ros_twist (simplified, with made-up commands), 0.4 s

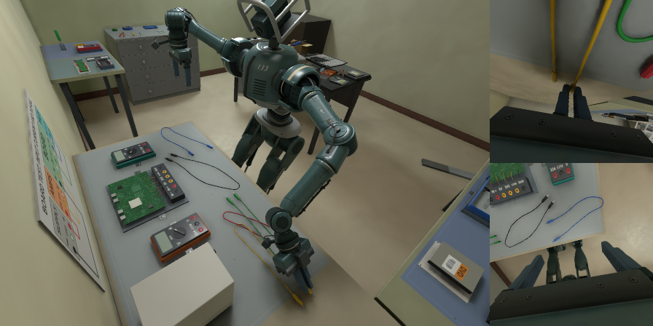R 396 -129 325, 0 0 -100, 0 -100 0, 110. L 422 709 33, -4 70 -71, -100 -8 -1, 10. Base. Camera 745 795 709, -46 -59 -66, -82 57 6

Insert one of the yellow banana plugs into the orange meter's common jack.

right_twist: {linear: {x: 0.000, y: 0.000, z: 0.000}, angular: {x: 0.00, y: 0.00, z: 0.00}}
right_gripper: {position: 0.110}
left_twist: {linear: {x: 0.073, y: -0.147, z: 0.137}, angular: {x: -0.48, y: -0.65, z: 0.20}}
left_gripper: {position: 0.000}
cmd_vel: {linear: {x: 0.000, y: 0.000}, angular: {z: 0.000}}
